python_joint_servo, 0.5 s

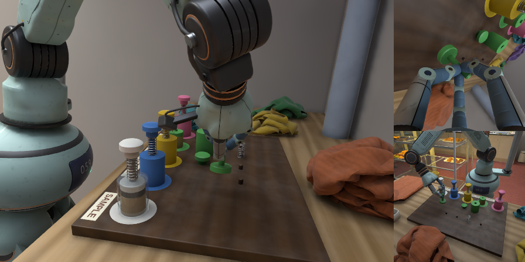R joints 43 37 88 37 76 -137, 433 -229 121, 11 60 -79, 20 77 61, 3, tips 0 -5 144, 10 4 145, -11 6 146. Torso joints 294. Base. Camera 368 -687 297, 3 95 -31, 100 -2 4
arm.servo_j([0.742, 0.652, 1.532, 0.641, 1.335, -2.386])
arm.gripper.move(0.003)
arm.move_thumb(0.000, -0.005, 0.144)
arm.move_index(0.010, 0.004, 0.145)
arm.move_middle(-0.011, 0.006, 0.146)
torso.move(0.294)
base.move(0.000, 0.000, 0.000)

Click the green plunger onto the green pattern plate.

arm.servo_j([0.795, 0.788, 1.455, 0.760, 1.518, -2.540])
arm.gripper.move(0.000)
arm.move_thumb(0.000, -0.003, 0.143)
arm.move_index(-0.002, 0.003, 0.139)
arm.move_middle(0.002, 0.002, 0.140)
